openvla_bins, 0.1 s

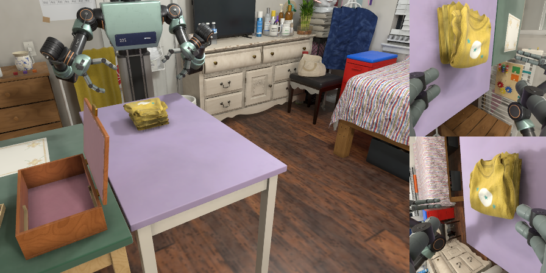R -421 -250 1258, 80 43 42, -51 85 11, 95, tips 0 -57 146, 12 55 147, -12 56 147. L -153 -325 1383, -65 75 -9, -56 -56 -62, 95, tips 0 57 146, 12 -56 147, -12 -56 147. Base. Camera 563, -3 -89 -46

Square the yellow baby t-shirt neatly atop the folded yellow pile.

125 124 131 128 129 128 216 128 127 128 128 129 128 128 129 128 129 123 133 128 128 128 217 128 130 128 128 127 128 128 127 128 128 128 128
